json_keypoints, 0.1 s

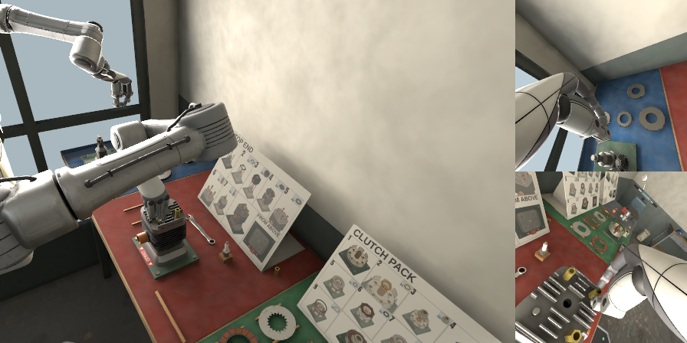R 428 -24 1048, -1 0 -100, 11 -99 -1, 8, tips 16 33 134, 17 68 135, 7 47 79, -11 43 71. L 504 439 1169, 0 0 -100, -87 -50 0, 0, tips 19 -44 122, 19 -57 123, 7 -47 74, -11 -45 65. Base. Camera 155 -748 1757, 53 62 -58, 80 -59 11
{"right": {"points": [429.6, -24.6, 1167.5, 426.7, -10.3, 1047.6, 429.7, -38.0, 1047.5], "thumb": [15.7, 33.2, 134.0], "index": [16.9, 67.5, 135.5], "middle": [6.9, 47.1, 79.2], "ring": [-10.8, 43.4, 71.1]}, "left": {"points": [503.3, 439.4, 1289.3, 495.0, 434.1, 1169.3, 512.3, 444.1, 1169.3], "thumb": [18.6, -44.2, 121.9], "index": [19.5, -57.4, 123.4], "middle": [6.7, -47.2, 73.7], "ring": [-10.6, -44.5, 65.2]}, "base": [0.0, 0.0, 0.000]}

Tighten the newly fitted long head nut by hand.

{"right": {"points": [429.7, -24.8, 1167.8, 421.6, -13.3, 1047.8, 436.9, -36.8, 1047.8], "thumb": [16.0, 33.0, 134.0], "index": [16.9, 68.4, 135.5], "middle": [6.8, 47.2, 79.9], "ring": [-10.8, 43.4, 71.2]}, "left": {"points": [503.5, 439.4, 1289.1, 495.2, 434.1, 1169.1, 512.5, 444.1, 1169.1], "thumb": [19.2, -46.2, 121.2], "index": [19.9, -54.7, 122.8], "middle": [6.6, -47.3, 73.7], "ring": [-10.5, -44.7, 65.9]}, "base": [0.0, 0.1, 0.000]}
